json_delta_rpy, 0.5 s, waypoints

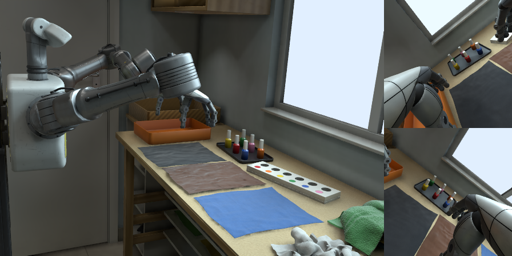R 579 -129 161, 0 0 -100, 100 1 0, 92, tips 10 -1 134, 25 105 136, 6 108 136, -11 108 131. L 563 87 156, 0 0 -100, -100 0 0, 92, tips 10 2 134, 25 -106 136, 6 -107 135, -11 -108 131. Base. Camera -28 -1441 517, 40 88 -25, 92 -40 5

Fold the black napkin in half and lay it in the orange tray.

{"right": {"position": {"x": -0.5, "y": 27.1, "z": -38.1}, "rotation": {"roll": 0.1, "pitch": 0.0, "yaw": 0.1}, "grip": 0.63, "thumb": {"thumb_x": 2.2, "thumb_y": 12.8, "thumb_z": -0.4}, "index": {"index_x": 0.1, "index_y": -14.6, "index_z": -0.2}, "middle": {"middle_x": -0.1, "middle_y": -18.9, "middle_z": 0.1}, "ring": {"ring_x": 0.1, "ring_y": -14.9, "ring_z": 0.0}}, "left": {"position": {"x": 7.8, "y": 11.1, "z": -34.4}, "rotation": {"roll": -0.2, "pitch": -0.4, "yaw": 0.5}, "grip": 0.67, "thumb": {"thumb_x": 1.6, "thumb_y": -11.5, "thumb_z": -0.6}, "index": {"index_x": 0.1, "index_y": 13.7, "index_z": -0.4}, "middle": {"middle_x": -0.1, "middle_y": 13.7, "middle_z": -0.1}, "ring": {"ring_x": 0.1, "ring_y": 14.9, "ring_z": 0.0}}, "base": {"forward": -0.1, "left": 0.1, "turn_left": 0.0}}
